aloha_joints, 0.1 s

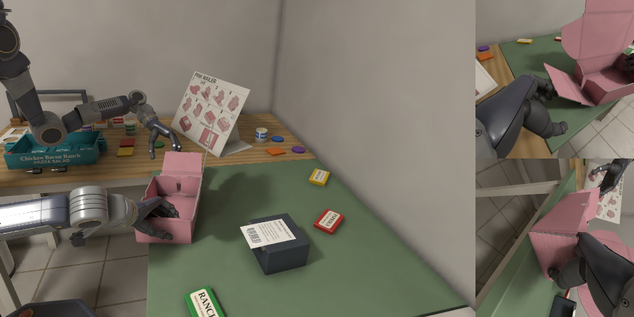R joints -34 4 24 89 34 -52 -108, 507 -47 31, 69 -5 -72, 1 100 -6, 3, tips 15 38 122, 19 57 125, 4 56 125, -12 55 121, -27 55 109. L joints 66 24 -36 75 67 -84 -30, 466 306 79, -6 -61 -79, -98 17 -7, 53, tips 15 -13 124, 21 -81 126, 4 -81 125, -12 -82 122, -28 -83 109. Torso joints 621. Base. Camera 579 -648 554, 14 88 -45, 99 -14 4
[1.150, 0.418, -0.625, 1.313, 1.161, -1.464, -0.525, 0.55, 0.015, -0.013, 0.124, 0.021, -0.081, 0.126, 0.004, -0.081, 0.125, -0.012, -0.082, 0.122, -0.028, -0.083, 0.109, -0.591, 0.078, 0.421, 1.552, 0.589, -0.908, -1.880, 0.03, 0.015, 0.038, 0.122, 0.019, 0.057, 0.125, 0.004, 0.056, 0.125, -0.012, 0.055, 0.121, -0.027, 0.055, 0.109, 0.621, 0.000, 0.000, 0.000]

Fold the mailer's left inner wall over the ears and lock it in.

[1.067, 0.540, -0.624, 1.191, 1.307, -1.556, -0.734, 0.55, 0.015, -0.013, 0.124, 0.021, -0.081, 0.126, 0.004, -0.081, 0.125, -0.012, -0.081, 0.122, -0.028, -0.083, 0.109, -0.594, 0.059, 0.418, 1.521, 0.608, -0.859, -1.931, 0.00, 0.020, 0.067, 0.108, 0.020, 0.040, 0.117, 0.005, 0.046, 0.121, -0.012, 0.052, 0.119, -0.027, 0.054, 0.109, 0.620, 0.000, 0.000, 0.000]
